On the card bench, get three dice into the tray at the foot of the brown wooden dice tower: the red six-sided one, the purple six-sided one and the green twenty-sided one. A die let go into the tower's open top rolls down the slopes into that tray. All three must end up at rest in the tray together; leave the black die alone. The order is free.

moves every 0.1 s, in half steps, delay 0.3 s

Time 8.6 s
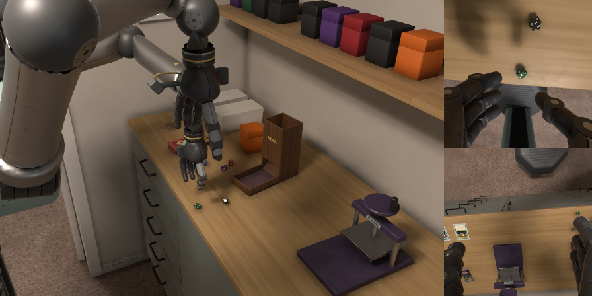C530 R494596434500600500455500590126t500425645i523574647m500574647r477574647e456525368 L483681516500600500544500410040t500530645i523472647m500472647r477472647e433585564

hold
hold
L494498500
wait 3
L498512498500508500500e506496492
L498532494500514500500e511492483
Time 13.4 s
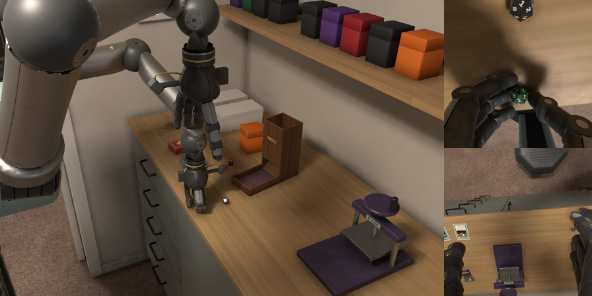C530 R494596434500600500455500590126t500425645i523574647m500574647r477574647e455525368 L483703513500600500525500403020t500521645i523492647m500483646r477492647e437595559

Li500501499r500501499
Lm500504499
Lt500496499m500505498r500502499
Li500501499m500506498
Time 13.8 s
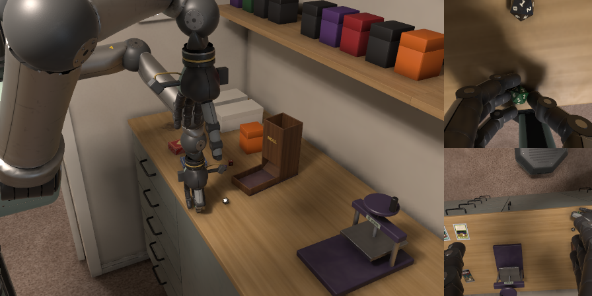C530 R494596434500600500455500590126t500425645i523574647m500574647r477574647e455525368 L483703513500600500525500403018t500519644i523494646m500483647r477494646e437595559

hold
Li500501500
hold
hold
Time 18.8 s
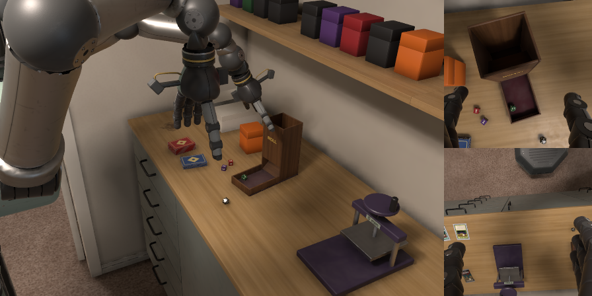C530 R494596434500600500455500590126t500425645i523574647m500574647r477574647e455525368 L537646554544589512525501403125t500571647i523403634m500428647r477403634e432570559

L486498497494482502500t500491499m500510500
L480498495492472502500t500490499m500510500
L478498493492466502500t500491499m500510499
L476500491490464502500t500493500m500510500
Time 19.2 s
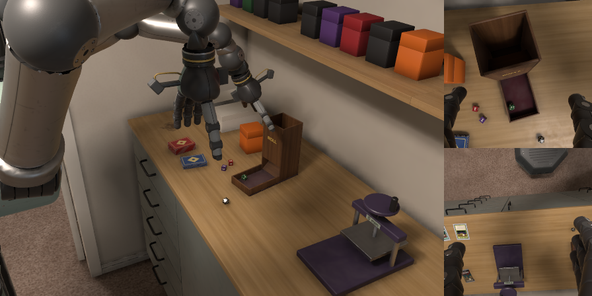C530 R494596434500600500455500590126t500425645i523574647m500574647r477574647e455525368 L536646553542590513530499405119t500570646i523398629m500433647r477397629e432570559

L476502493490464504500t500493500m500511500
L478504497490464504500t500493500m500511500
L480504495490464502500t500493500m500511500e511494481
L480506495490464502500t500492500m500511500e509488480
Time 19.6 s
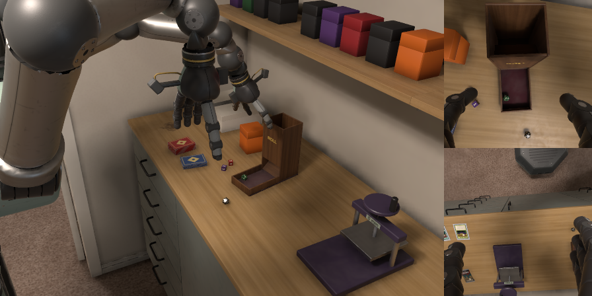C530 R494596434500600500455500590126t500425645i523574647m500574647r477574647e455525368 L531646552537591517554494416096t500560645i523398629m500446647r477397629e434570558

L480504497490464502500t500492500m500512500e511490477
L480506497488464505500t500491500m500512500e513496477
L482508497488464505500t500491500m500512500e513496477
L484510501490464502500t500491500m500511500e515502479
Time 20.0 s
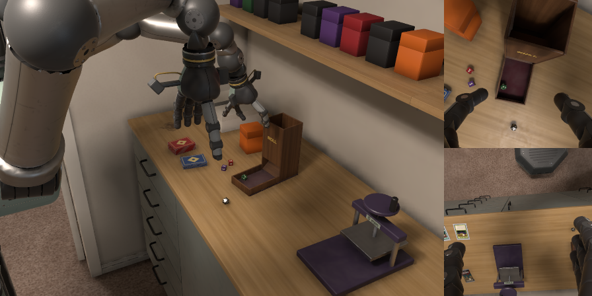C530 R494596434500600500455500589126t500425645i523574647m500574647r477574647e455526368 L527648551529594519575490434075t500552645i523398629m500459647r477397629e435568554

L486512501490464502500t500491500m500505500e511504481
L486512501490464504500t500491500m500504500e513506477
L486510501490464502500t500490500e515510481
L486514501490464502500t500489500e513514485
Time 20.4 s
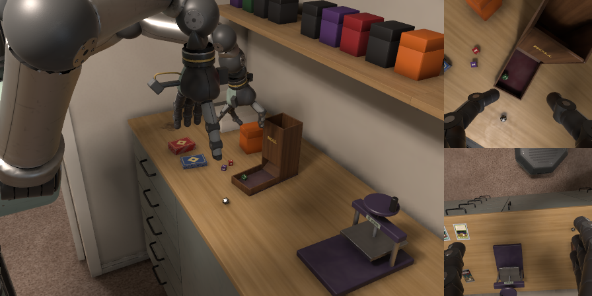C530 R494596434500600500455500589126t500425645i523574647m500574647r477574647e455526368 L524650550521596519590488458052t500542645i523398629m500473647r477397629e437568551

L488514501488464503500t500498499m500503499r500501501e515512481
L490514502490464502500t500496499i500503503m500508498r500504504e517514479
L492514504490464502500t500496499i500499500m500499500r500501500e519520479
L494516504490466502500t500498499m500501500e517520479
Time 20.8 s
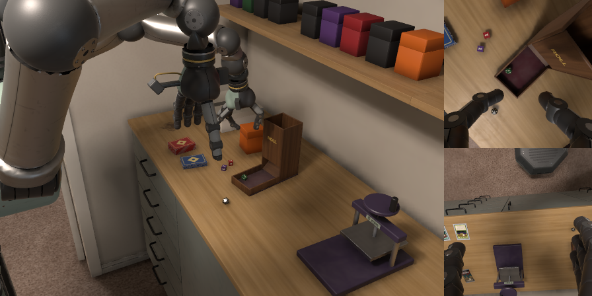C530 R494596434500600500455500590126t500425645i523574647m500574647r477574647e455526368 L522653550514598516598488486039t500532646i523398629m500475647r477397629e439569548

L494518504488464505500t500495499i500501501m500504499r500501501e517522475
L494516502488464505500t500498500i500499499m500498500r500498499
L496516504490464502500i500499499m500500501
L498518504490464502500t500499501m500496501r500499499e517528473
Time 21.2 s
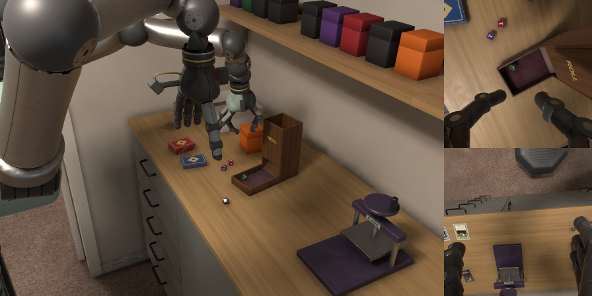C530 R494596434500600500455500590126t500425645i523574647m500574647r477574647e455525368 L521657551508599512599491514033t500529644i523398630m500478646r477399630e442573544

L500518506490466502500i500498498e518528467
L502516506492468502500e520532463
L500514504492472502500r500498498e516530467
L498508502494480500500m500499500
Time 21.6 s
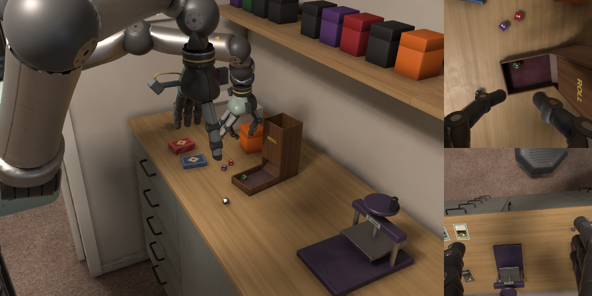C530 R494596434500600500455500589126t500425645i523574647m500574647r477574647e455525368 L521661552502600505591496541032t500527645i523399631m500477646r477398630e445578539

L496504502498488500500
hold
hold
hold
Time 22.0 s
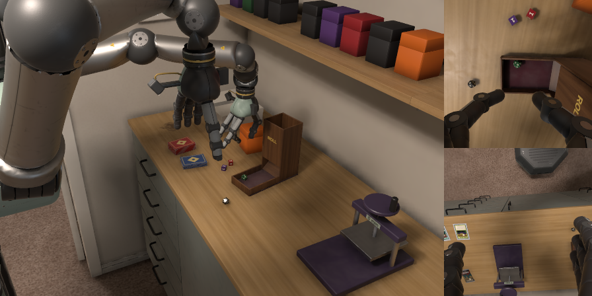C530 R494596434500600500455500590126t500425645i523574647m500574647r477574647e455526368 L522664552500600500582500557033t500526645i523399631m500476646r477399631e447582535

hold
hold
L490498501
hold
hold
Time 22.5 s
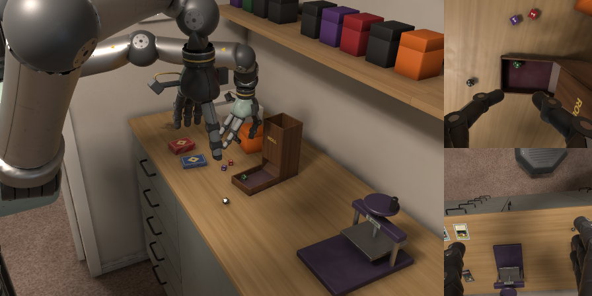C530 R494596434500600500455500590126t500425645i523574647m500574647r477574647e455526368 L522664552500600500582500558033t500526645i523399631m500475647r477399631e447582535

hold
hold
R496502500 L494504498
R496514500e504514506 L494514498e502520496
R496530502e502530506 L494528500e502536496
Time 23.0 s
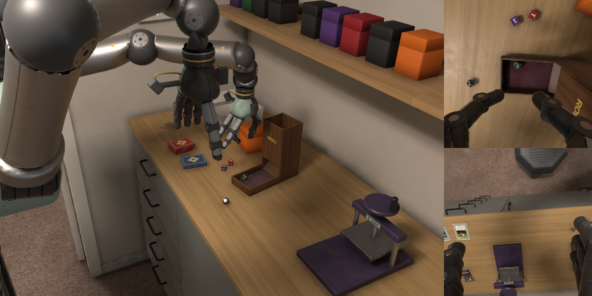C530 R494596434500600500455500590126t500425645i523574647m500574647r477574647e455526368 L522664552500600500582500558033t500526645i523399631m500475647r477399631e447581536

R498542502e504542506 L494542500e502548496
R498550502e510548501 L494552500e502554498
R496548500e508546502 L494550500e502552498
R496544500e504542502 L494544500e502548496
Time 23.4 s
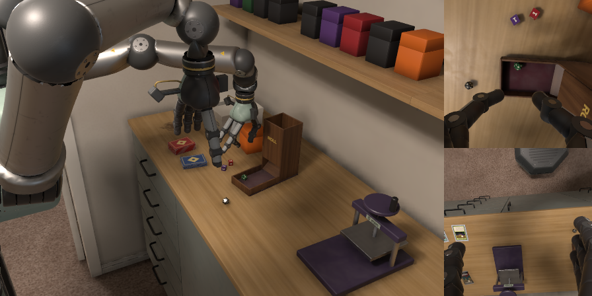C530 R494603434500600500455500589126t500425645i523574647m500574647r477574647e456531368 L522670552500600500582500558033t500526645i523399631m500475647r477399631e447587536

R496538500e502540504 L494538500e502546496
R496538500e504540506 L494538500e502546496
R496536500e502540506 L494536500e502546496
R496538502e502540506 L494538500e502548496
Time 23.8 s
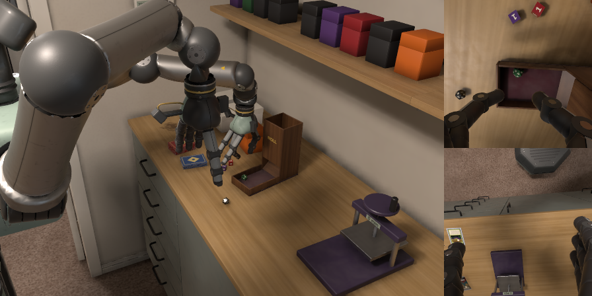C530 R494613434500600500455500590126t500425645i523574647m500574647r477574647e456541368 L522681552500600500582500558033t500526645i523399631m500475647r477399631e447597536

R496536502e502540506 L494536500e502546494
R496528500e498536508 L494530500e502542494
R496514500e496520508 L494514500e502526494
hold
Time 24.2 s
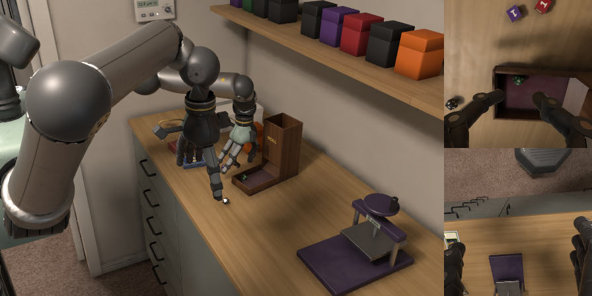C530 R494622434500600500455500590126t500425645i523574647m500574647r477574647e456550368 L522690552500600500582500558033t500526645i523399631m500475647r477399631e447606536

hold
hold
hold
Lt500499500i500498498r500498498
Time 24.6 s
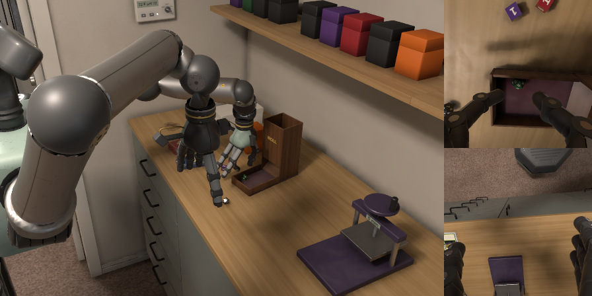C530 R493624434500600500455500590126t500425645i523574647m500574647r477574647e455553368 L522691552500600500582500558033t500526645i523399631m500475647r477399631e447609536

L496502500t500498499i500499499m500503499
L498506500t500499500i500498498m500501500
L498510500t500498500i500498498m500502500
L500508502t500495499i500500499m500506499r500500499
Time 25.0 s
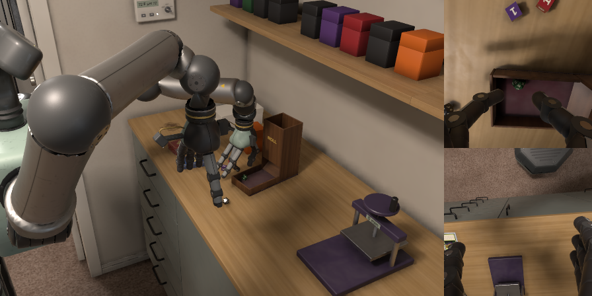C530 R494624434500600500455500590126t500425645i523574647m500574647r477574647e455553368 L522692552500600500582500558032t500526645i523399631m500476646r477400631e447609536

L498508502t500494499i500503503m500508498r500503503
L496510500t500501500i500496496m500499500r500496496
L494512500i500496496r500496496
L494510500i500496496r500495496
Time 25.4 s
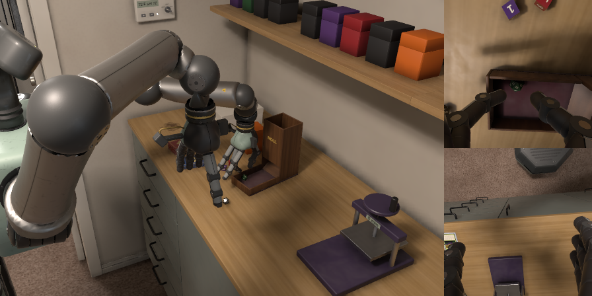C530 R494624434500600500455500590126t500425645i523574647m500574647r477574647e455553368 L523694553500600500582500558023t500522644i523402633m500481645r477402634e448612534

L494510500
L494510500m500499501
L494510500
L494510500
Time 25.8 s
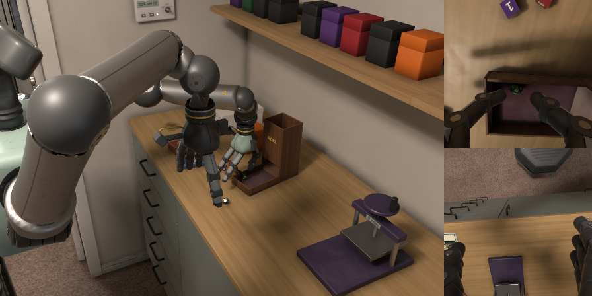C530 R494624434500600500455500590126t500425645i523574647m500574647r477574647e455553368 L523697553500600500582500558029t500524645i523398629m500478646r477397629e448613534

L494510500
L494510500
L494510500
L494510500
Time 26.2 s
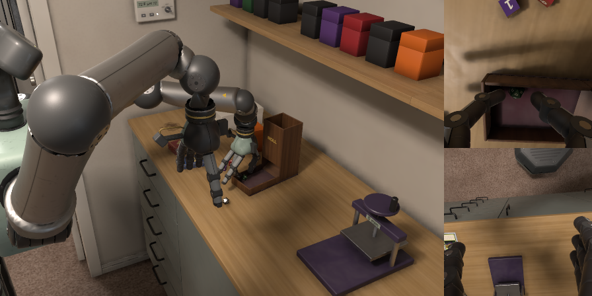C530 R494624434500600500455500590126t500425645i523574647m500574647r477574647e455553368 L523699553500600500582500558030t500525645i523398629m500477647r477397629e448614534

L494510500
L494498500
Lm500499500
hold
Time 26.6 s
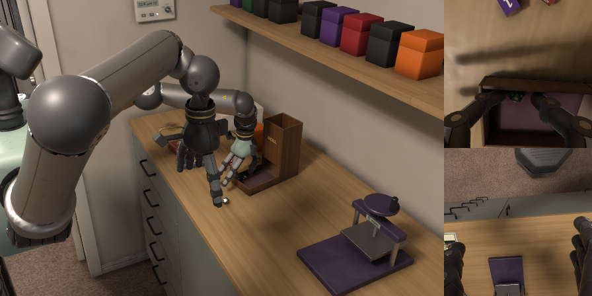C530 R493624434500600500455500590126t500425645i523574647m500574647r477574647e455553368 L523701553500600500582500558029t500525645i523398629m500478647r477397629e448615534

hold
hold
hold
L494498498t500498500m500502500
L494496498t500496500m500505500
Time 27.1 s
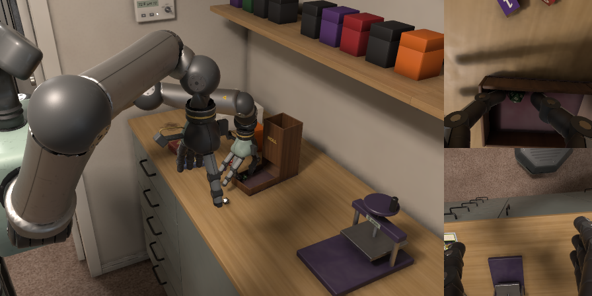C530 R494624434500600500455500590126t500425645i523574647m500574647r477574647e455553368 L523701553500600500582500558029t500525645i523398629m500478647r477397629e448615534

hold
Lt500496500m500505500
Lt500496500m500505500
Lt500496500m500505500
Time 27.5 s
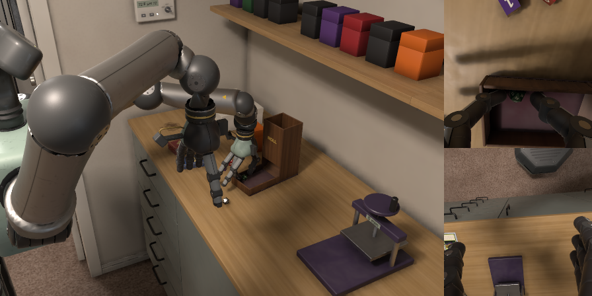C530 R494624434500600500455500590126t500425645i523574647m500574647r477574647e455553368 L523700552500600500582500558024t500522645i523398629m500480647r477397629e448615534

Lt500496500m500505500
Lt500496500m500505500
Lt500496500m500505500
Lt500499500m500502499
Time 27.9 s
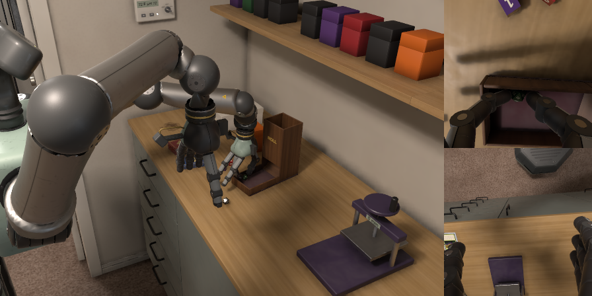C530 R494624434500600500455500590126t500425645i523574647m500574647r477574647e455553368 L523700552500600500582500558015t500518645i523398629m500486647r477397629e448615534

L496500500t500497499i500502502m500507497r500503502
L498500502t500496498i500505504m500508496r500506505
L500500502t500495498i500506505m500509497r500506505
L502500502t500495498i500506505r500506505
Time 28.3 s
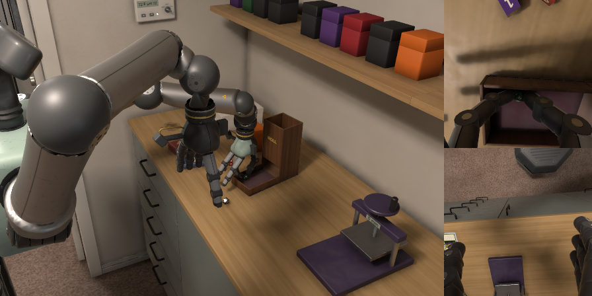C530 R494624434500600500455500590126t500425645i523574647m500574647r477574647e455553368 L523700553500600500582500558011t500516645i523398629m500488647r477397629e448615534

L502500502i500506505m500507498r500506505
Li500507505r500507505
L496500500t500497499i500504503m500505498r500504503
Lt500499500i500499499m500502499r500499499
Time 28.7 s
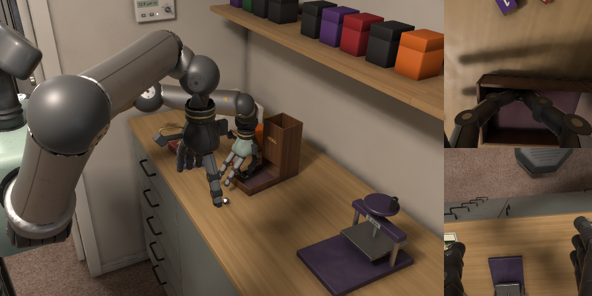C530 R494624434500600500455500590126t500425645i523574647m500574647r477574647e455553368 L524700553500600500582500558008t500515644i523404635m500490646r477404635e449617532

Lt500501500i500496497m500499500r500496497
Li500496497r500496497
Lt500502500m500499500
Lm500499500
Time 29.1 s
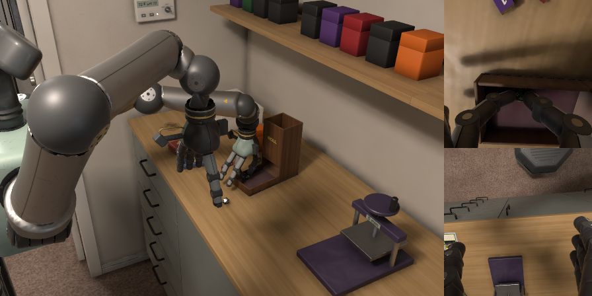C530 R494624434500600500455500590126t500425645i523574647m500574647r477574647e455553368 L524700553500600500582500558008t500515644i523408637m500489646r477408638e449617531

Lt500504500m500497500
Lt500508500i500497498m500490500r500497498
Lt500510500i500495496m500488500r500495496
Lt500507500i500495496m500492500r500495496
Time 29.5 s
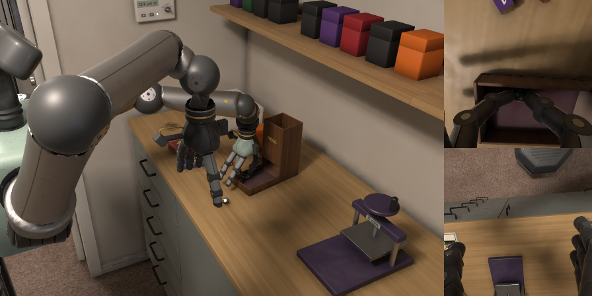C530 R494624434500600500455500590126t500425645i523574647m500574647r477574647e455553368 L524700553500600500582500558011t500517644i523405635m500488646r477405635e449617531

Lt500502500i500496497r500497497
Li500497498r500496496
hold
Lr500497498
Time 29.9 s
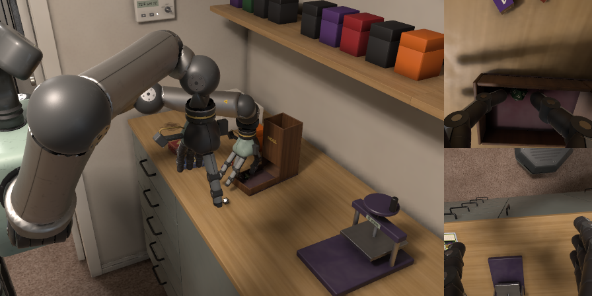C530 R494624434500600500455500590126t500425645i523574647m500574647r477574647e455553368 L524700553500600500582500558030t500526644i523400631m500477646r477401632e449617531

Li500499499
Li500498498r500496497
Lr500498498
hold
L494504500r500499499
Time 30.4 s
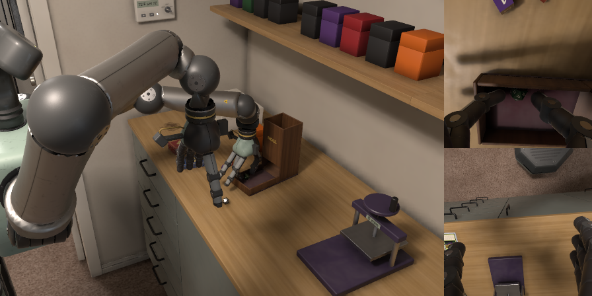C530 R494624434500600500455500590126t500425645i523574647m500574647r477574647e455553368 L524700553500600500582500558030t500525644i523399631m500477646r477399631e449617531

L494508500
L494510502r500497497
L494510502
L494510500
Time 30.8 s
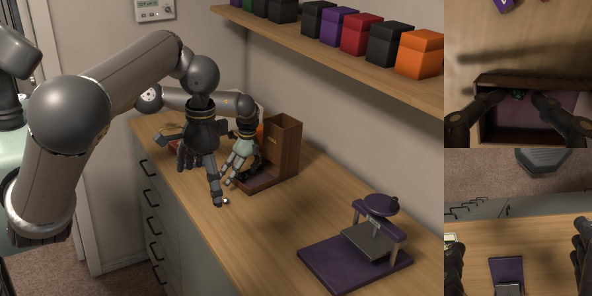C530 R494624434500600500455500590126t500425645i523574647m500574647r477574647e455553368 L524701553500600500582500558030t500525644i523399631m500477646r477399631e449618531

L496510498
L494498500
Lm500499501
L496498500
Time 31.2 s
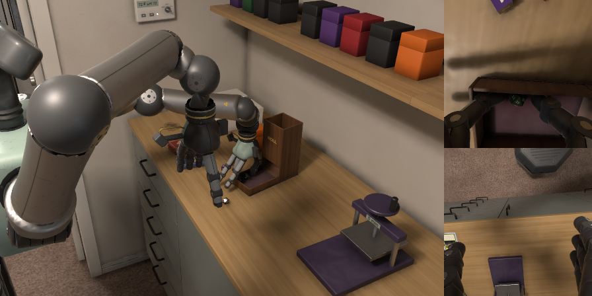C530 R494624434500600500455500590126t500425645i523574647m500574647r477574647e455553368 L524703553500600500582500558030t500525644i523399631m500478646r477400631e449619531

hold
hold
hold
Li500498498m500501500r500498498
